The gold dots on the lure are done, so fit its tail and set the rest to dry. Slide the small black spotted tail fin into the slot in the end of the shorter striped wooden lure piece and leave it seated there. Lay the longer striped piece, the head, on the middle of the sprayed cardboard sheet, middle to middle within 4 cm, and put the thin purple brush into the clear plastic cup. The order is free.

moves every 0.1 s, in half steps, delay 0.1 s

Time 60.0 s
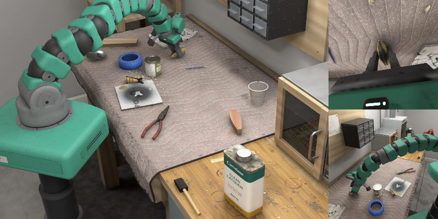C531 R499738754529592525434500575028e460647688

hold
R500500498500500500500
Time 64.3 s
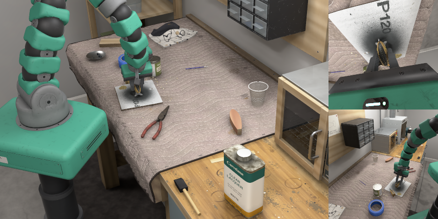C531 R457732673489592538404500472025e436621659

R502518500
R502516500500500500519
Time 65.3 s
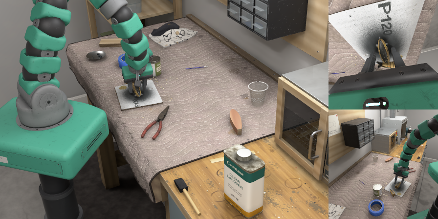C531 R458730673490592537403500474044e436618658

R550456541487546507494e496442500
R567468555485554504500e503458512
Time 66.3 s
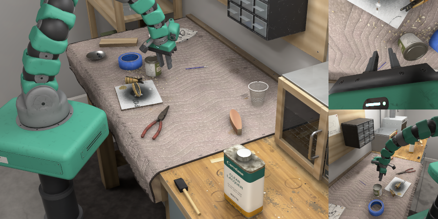C531 R488723699512598517421498562029e440619668

R561500553502548496495e535512516
R559500552503548492500e534516520
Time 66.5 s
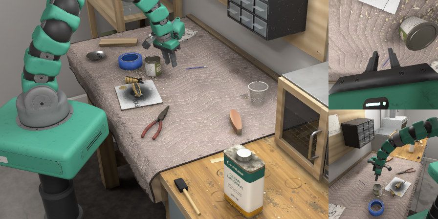C531 R496723705517598513437500578024e447621669

R555510552505550492500e532524521
R555508552507550493500e538526524
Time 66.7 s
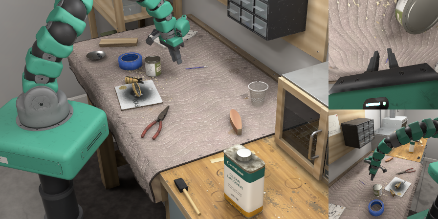C531 R502724711522597509453502588024e453624671

R553520548507552493500e541540526
R553534546507554491500e537552532
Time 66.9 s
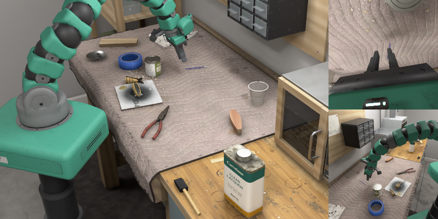C531 R507725716526596506471502596024e459629673

R539532532507540493500e519540528
R518518516
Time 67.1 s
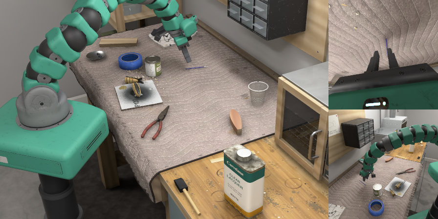C531 R512729720529596502487501599024e464634676

hold
R502500500502500498500
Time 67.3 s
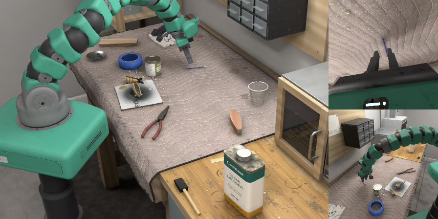C531 R512730720530595503489501599024e464635676

hold
hold
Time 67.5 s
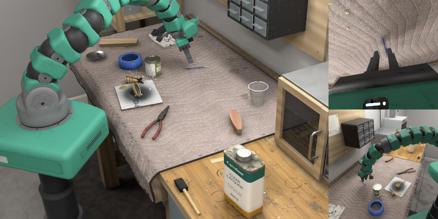C531 R512730720531595503489500599024e464634676

R500510500
R500522502500502500500
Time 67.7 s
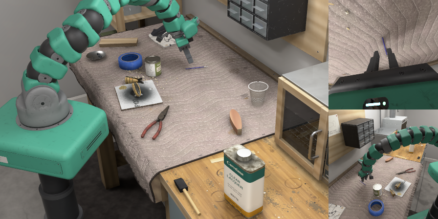C531 R512730720531595503489500599024e464635676

R502532502
R504538502500502500500
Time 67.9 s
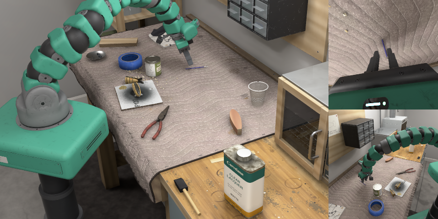C531 R512734721531595503490500599024e465638677

R502532502
R500522502
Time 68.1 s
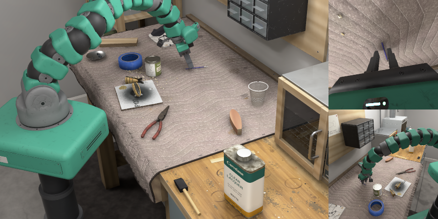C531 R513738721531595502490501600024e466641678

R500510500
hold
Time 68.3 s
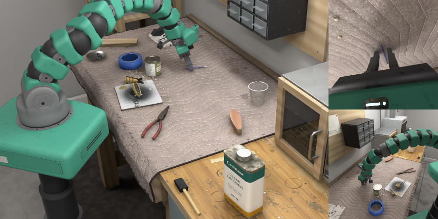C531 R512739721531595503490500600024e466642678

R502502498500500500495
hold
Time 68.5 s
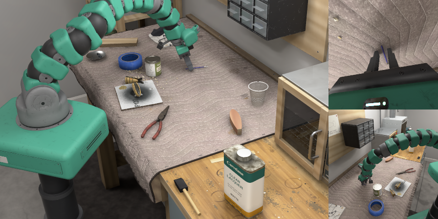C531 R512739721531595502490501600021e466642678

R502502498502500500495
hold
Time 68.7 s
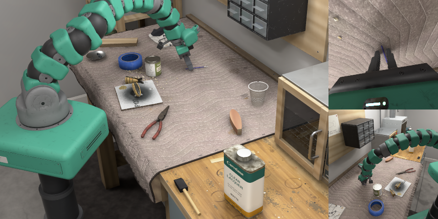C531 R513739721531595503490500600016e466642678

R500502500500500500495
hold
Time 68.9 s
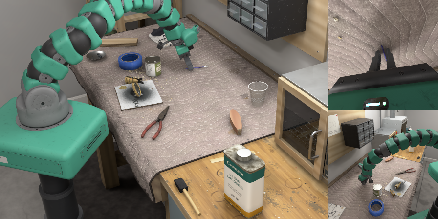C531 R513739721531595503490500600011e466641678

R500502500500500500497
hold
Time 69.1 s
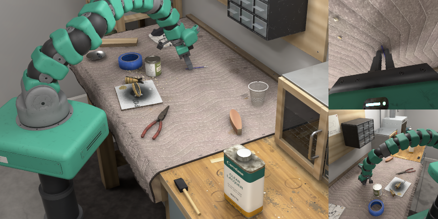C531 R512739721531595503490500600007e466642678

R502502500500500500497
hold
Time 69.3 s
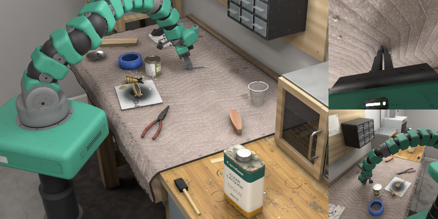C531 R512739721531595503490500600003e466642678

hold
hold
R502480496502502500500
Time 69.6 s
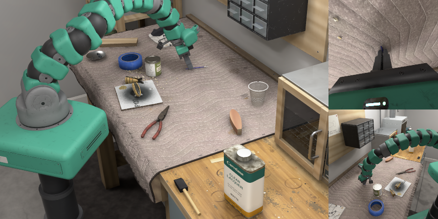C531 R512739721531595503490500600003e466642678

R505456492504506500500
R517438476516520500500e478446478
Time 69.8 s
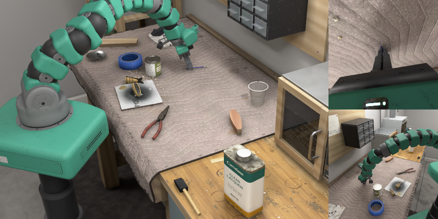C531 R513736721531595503491499600003e464638677

R534432459528534499500e474430465
R548440441538546500500
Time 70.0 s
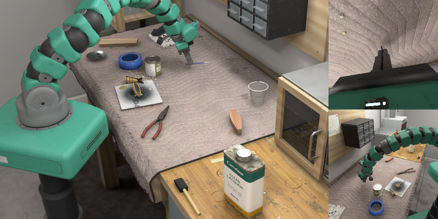C531 R515729718532594508501491600003e463631673

R553456433542550502500
R560464426546552507500
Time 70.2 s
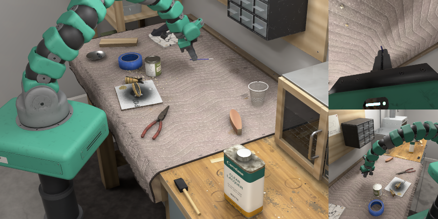C531 R520723711534593516518476595003e464623667

R561464420549556509500e525450434
R563468418547556511500e528460425
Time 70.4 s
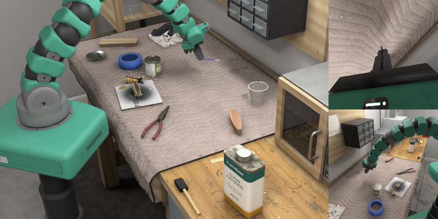C531 R526719704535590527537461584003e469618659

R563466420543550511500e537464417
R556472425543546513500e542470408
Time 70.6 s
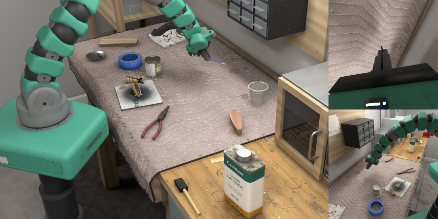C531 R533715695538586535555449566003e475614649

R557474420546548519500e546478390
R563470416550548523500e547486382
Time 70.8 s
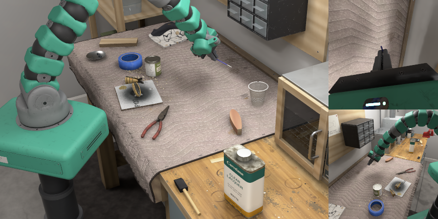C531 R539712687540581542567442546003e481613637

R566468412554548526500e543494374
R568464413555546528500
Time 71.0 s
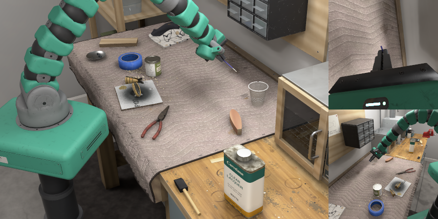C531 R546709678541576550579443521003e487613623

R568462411557544530500
R570464411559542532500
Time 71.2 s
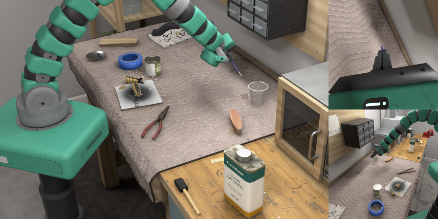C531 R551706671543571556585447501003e490613616

R570468411559538536500
R568472411559534536500
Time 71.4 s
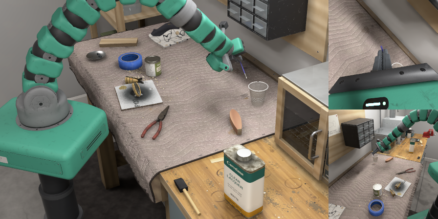C531 R560701659545561565589465471003e496617598

R558482424551528532500
R545496440539520526500
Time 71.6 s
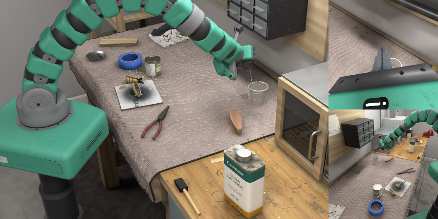C531 R565698652545555570589480459003e498619593

R528504467523510514500
hold
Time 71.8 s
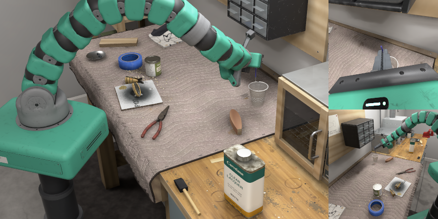C531 R571698645545548575586499449003e502624584

hold
R502500500
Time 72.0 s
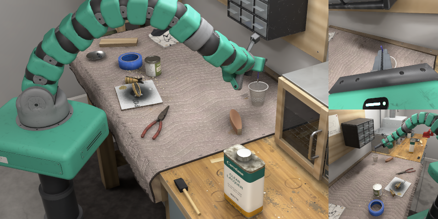C531 R571698644546547575586500448003e502624584

R502504498
R504518500
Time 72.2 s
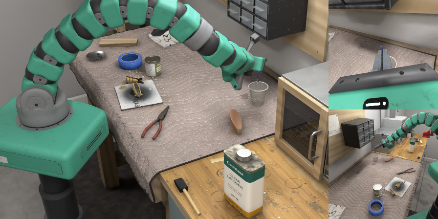C531 R571698644546547575586500448003e502624584

R506538503
R504556500
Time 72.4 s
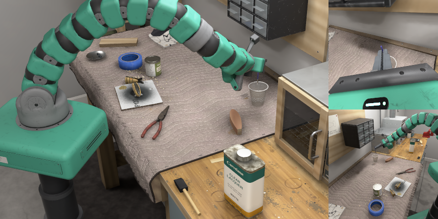C531 R571700644545547576586500449003e503627584

R502568498
R502566498
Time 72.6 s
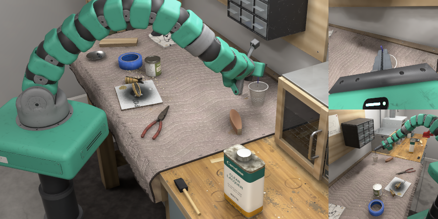C531 R571707644545547576586500449003e505633584

R504554498
R502538498
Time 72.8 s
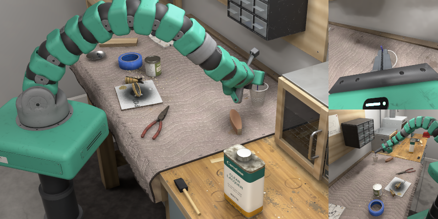C531 R571714644545547576586500449003e506638584

R502526498500502500513
R502514498
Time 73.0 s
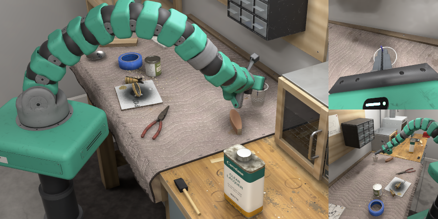C531 R571717645546547576586500449003e506640584

hold
hold
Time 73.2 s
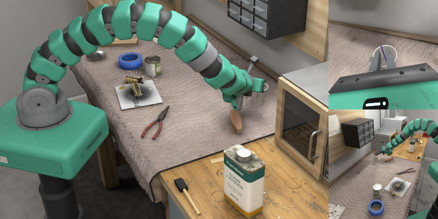C531 R571718644546547575585500448016e506641584

hold
hold
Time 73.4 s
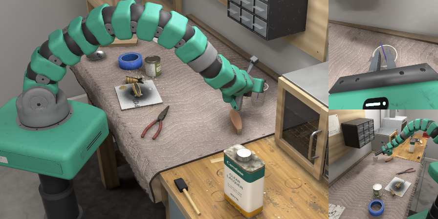C531 R571718645546547575585500448016e506641584

hold
hold
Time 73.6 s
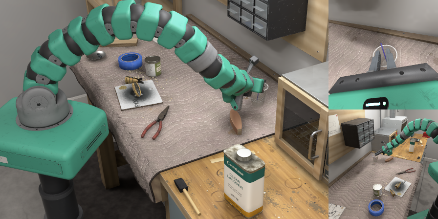C531 R571718645546547575585500448016e506641584

R504502496
hold
hold
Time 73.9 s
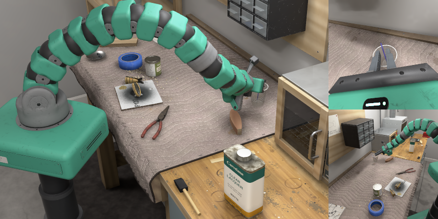C531 R571719644546547575585500448016e506641584

hold
R500490496
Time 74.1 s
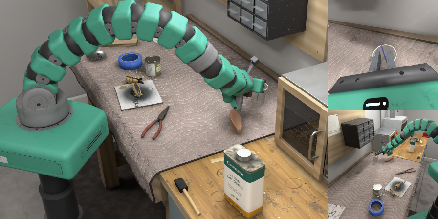C531 R571719644546547575585500448016e506641584

R499478492500500500503
R494462483
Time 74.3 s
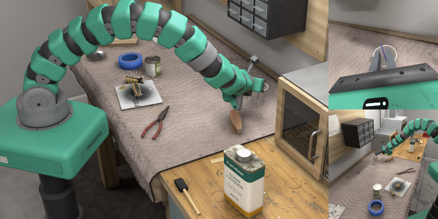C531 R571717644546547575585499448016e506640584

R489450475500500502510
R483436466
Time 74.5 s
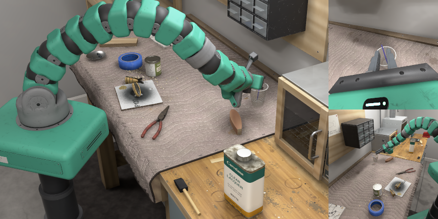C531 R569711641546547575585500448026e503634581

R482430462500498500504
R485440466
